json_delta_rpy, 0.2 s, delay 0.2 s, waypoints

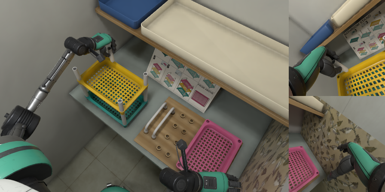R 421 -167 323, 30 -19 -94, 56 -76 33, 96, tips 15 -12 123, 21 106 124, 4 106 125, -13 107 122, -28 104 102. L 559 509 326, 27 4 -96, -96 -11 -27, 13, tips 15 -29 124, 24 -55 125, 6 -59 125, -10 -43 56, -22 -42 51. Camera 170 -72 1094, 36 34 -87, 68 -73 0

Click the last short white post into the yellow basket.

{"right": {"position": {"x": 3.1, "y": -3.9, "z": -0.4}, "rotation": {"roll": 0.2, "pitch": 0.1, "yaw": 0.2}, "thumb": {"thumb_x": -0.1, "thumb_y": 0.1, "thumb_z": 0.0}, "index": {"index_x": 0.0, "index_y": -0.1, "index_z": 0.0}, "middle": {"middle_x": 0.0, "middle_y": -0.1, "middle_z": 0.0}, "ring": {"ring_x": 0.0, "ring_y": -0.1, "ring_z": 0.0}}, "left": {"position": {"x": 10.7, "y": 49.2, "z": -10.5}, "rotation": {"roll": 1.3, "pitch": -0.6, "yaw": 2.5}, "grip": 0.00, "thumb": {"thumb_x": 1.3, "thumb_y": -16.1, "thumb_z": -4.8}, "index": {"index_x": -1.8, "index_y": 7.0, "index_z": -3.1}, "middle": {"middle_x": -0.5, "middle_y": 7.7, "middle_z": -3.2}, "ring": {"ring_x": -0.1, "ring_y": 0.6, "ring_z": 0.2}, "little": {"little_x": 0.5, "little_y": 0.4, "little_z": 0.4}}}
